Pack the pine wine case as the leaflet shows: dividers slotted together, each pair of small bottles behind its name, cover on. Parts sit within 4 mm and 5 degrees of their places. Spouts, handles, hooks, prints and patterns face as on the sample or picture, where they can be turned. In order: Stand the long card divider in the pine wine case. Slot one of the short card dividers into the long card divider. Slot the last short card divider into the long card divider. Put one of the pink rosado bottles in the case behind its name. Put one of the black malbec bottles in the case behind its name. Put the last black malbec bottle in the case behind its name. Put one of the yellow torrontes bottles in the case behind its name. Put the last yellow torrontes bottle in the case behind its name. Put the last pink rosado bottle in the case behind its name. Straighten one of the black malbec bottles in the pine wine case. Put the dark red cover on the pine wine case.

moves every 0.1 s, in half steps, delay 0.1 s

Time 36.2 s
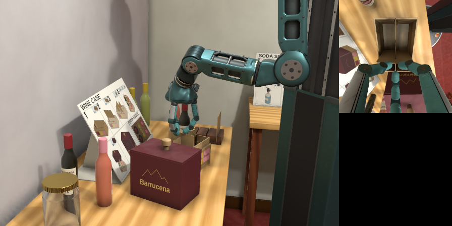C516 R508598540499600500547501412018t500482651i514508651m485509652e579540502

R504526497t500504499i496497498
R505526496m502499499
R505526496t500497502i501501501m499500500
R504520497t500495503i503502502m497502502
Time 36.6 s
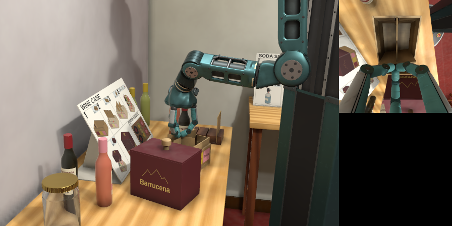C516 R508601540499600501547501412003t500489648i509505648m492505649e579540502

Ri504502503m496502503
Rt500494504i505503503m495503503
Rt500493504m494503503
Ri506504504
R504512497499502497500t500492504m493504504
R504504497499506497500t500491504i508505504m492505504
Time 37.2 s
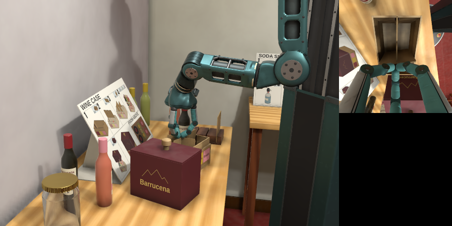C516 R508602540499600501547501412004t500489648i509505648m491505648e579540502

R504492500498512499500t500489504i510506504m490506504
R504478502498518499500
R510470515498524499500t500495501i506503501m494503501
R521474534500530500500
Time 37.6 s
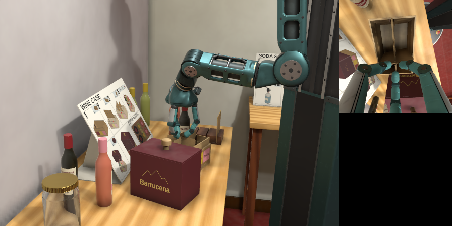C516 R509599540500600500539500408024t500479652i517510652m483510652e579540503

R532484551500532500500i501501500m499500500
R539490563501534498500
R546496572501536498500
R548500577501534498500
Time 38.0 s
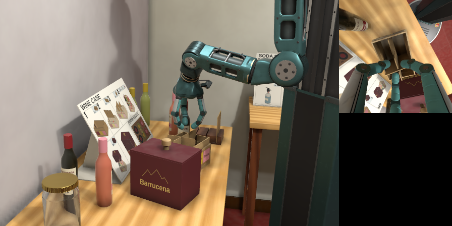C516 R515595550500600500516500401029t500477652i520511652m480511652e576540502

R547500579501534498500
R548500580502534501500
R550502581502534501500
R550504581501534498500
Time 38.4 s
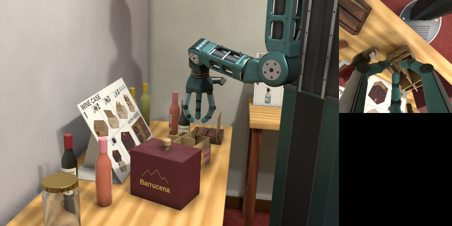C516 R526595567499600500489500401028t500477652i520511652m481511652e571541503

R548504581501534498500
R547504583501534498500
R547506583501534498500
R545506582501534498500
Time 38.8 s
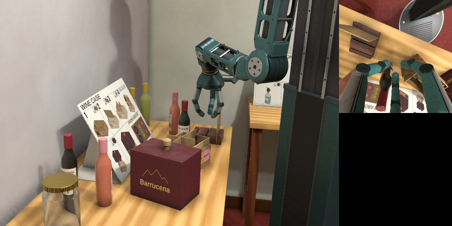C516 R536596585499600499463499407028t500477652i520511652m481511652e564541513

R543508581503534499500
R538508579503532499500
R534508568501528498500
R529506556501524498500
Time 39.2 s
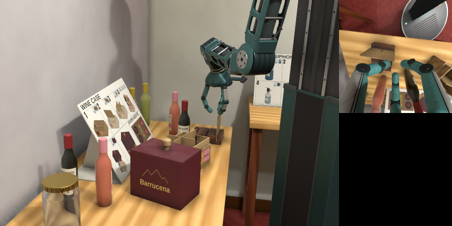C516 R546598603499600500441500419028t500477652i520511652m481511652e559538528

R520506540501516498500
R511504526501510498500
R505502512
R501500503502502501500
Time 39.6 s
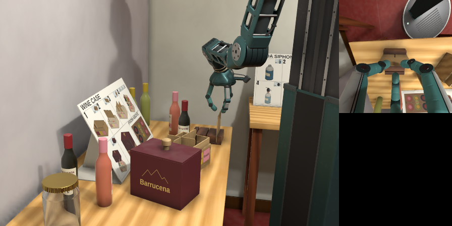C516 R550599613500600500431500428028t500477652i520511652m481511652e558534538

hold
hold
R500502500
R500512500i499500500m501500500
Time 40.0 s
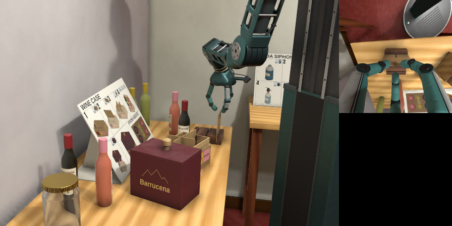C516 R550599614500600500430500429028t500477652i520511652m481511652e558534538

R498522499t500506498i493496497m508496497
R497530501498500499500t500501500i499499500m501499500
R497534501t500504499i495497498m505497498
R500522500t500510496i487493494m512493494
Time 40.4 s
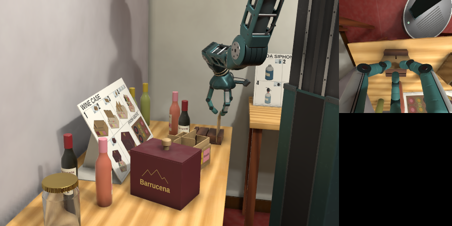C516 R550604614500600500430500429020t500481651i516509651m485509651e557534539

Rt500499500i501500500m500500501
Rt500505498i494496497m507496497
Rt500495503i507504504m493504504
hold
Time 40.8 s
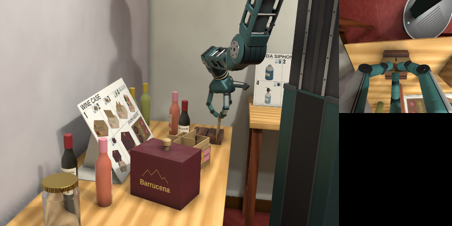C516 R550606614500600500430500429012t500483650i512507649m489507650e557533540

hold
Rt500501501i500500501m501500501
Rt500504500i497498500m504498500
Ri496498500
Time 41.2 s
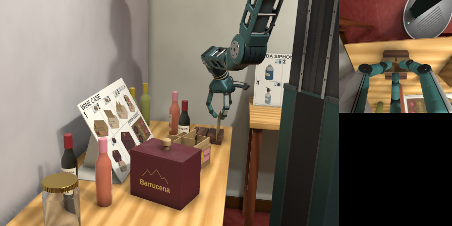C516 R550606614500600500430500429020t500482652i516509652m484509652e557533540

Rt500505500i496498500m504497500
Rt500504500i496498500m504498500
Rt500504500i496498500m504498500
Rt500504500i496498500m504497500
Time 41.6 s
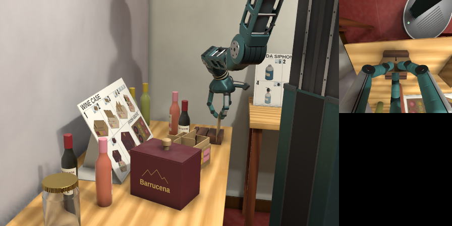C516 R550606614500600500430500429009t500487652i512507652m489506653e557533540

Rt500504500i496498500m501500500
Rt500499500i496497500
Ri495497500
Rt500501499i498499499m503498498
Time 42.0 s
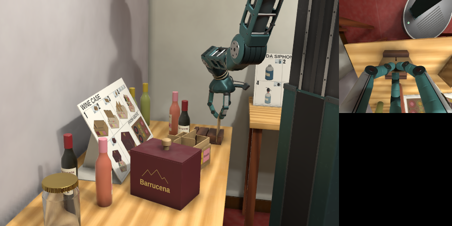C516 R550606614500600500430500429005t500490653i509505653m489506653e557533540

Rt500511495i489494492m513492492
Rt500518491i480489485m523487485
Rt500521488i475486479m528484479
R500498500i476486481
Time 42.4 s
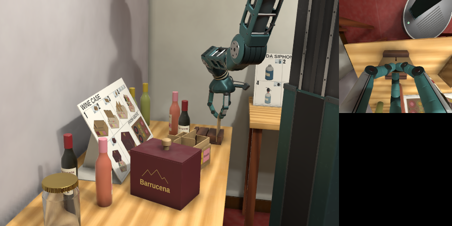C516 R550606614500600500430500429000t500493651i506504652m491505652e557533540

R500488500
R500474500
R500454500
R499436497500498500500
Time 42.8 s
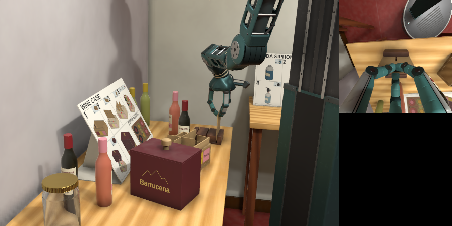C516 R550603614500600500430500429000t500494651i506503651m491505652e557534539

R496430491500494500500
R491436482500488500500
R484448467500478500500
R477458454500470500500
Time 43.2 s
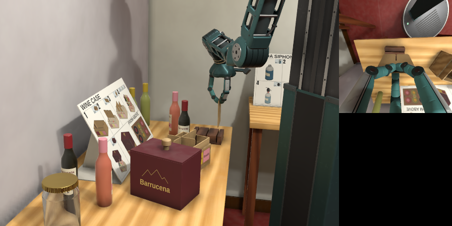C516 R549589612500600500433500425000t500494651i506503651m491505652e558535536

R472468445498466499500
R470476441497464501500
R466480439499462502500
R467482438500462500500
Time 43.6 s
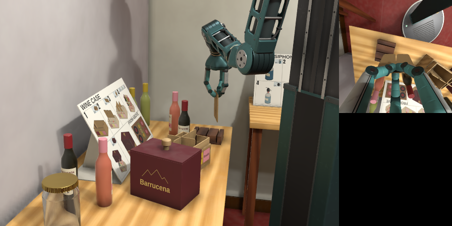C516 R543582600500600500454500411000t500494651i506503651m491505652e560539525

R467486438500464500500
R465486437499464502500
R465486437497464501500
R465488437498464499500
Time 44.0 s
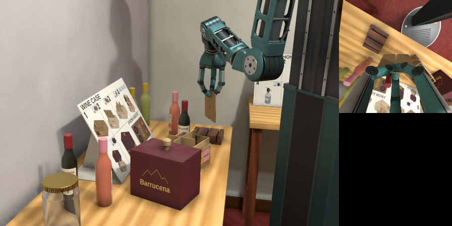C516 R536578586500600501481501402000t500494651i506503651m491505652e563540514

R465490437500464500500
R464490436499464502500
R463492438499464502500
R463496438497464501500
